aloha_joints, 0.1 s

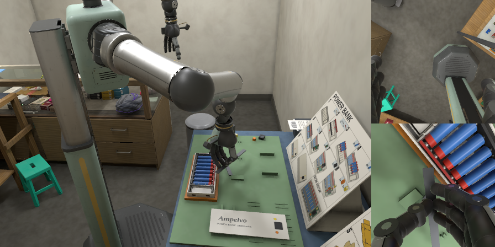R joints 75 73 -99 121 -72 -16 19, 375 -357 74, 0 0 -100, -46 89 0, 0, tips 0 -8 144, 23 6 147, 0 6 146, -23 6 146. L joints -28 133 30 130 -61 25 -113, 415 298 302, 0 0 -100, 0 -100 0, 126, tips 0 76 145, 23 -74 147, 0 -74 147, -23 -74 147. Torso joints 797. Base. Camera 0 -1123 735, 26 83 -50, 94 -34 -7
[-0.483, 2.317, 0.525, 2.262, -1.062, 0.428, -1.964, 1.00, 0.000, 0.076, 0.145, 0.023, -0.074, 0.147, 0.000, -0.074, 0.147, -0.023, -0.074, 0.147, 1.312, 1.275, -1.721, 2.115, -1.259, -0.271, 0.331, 0.00, 0.000, -0.008, 0.144, 0.023, 0.006, 0.147, 0.000, 0.006, 0.146, -0.023, 0.006, 0.146, 0.797, 0.000, 0.000, 0.000]

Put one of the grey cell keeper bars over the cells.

[-0.482, 2.317, 0.525, 2.262, -1.063, 0.428, -1.964, 1.00, 0.000, 0.076, 0.145, 0.023, -0.074, 0.147, 0.000, -0.074, 0.147, -0.023, -0.074, 0.147, 1.293, 1.339, -1.760, 2.205, -1.224, -0.321, 0.023, 0.00, 0.000, 0.006, 0.137, 0.023, -0.003, 0.143, 0.000, -0.002, 0.142, -0.023, -0.001, 0.143, 0.796, 0.000, 0.000, 0.000]
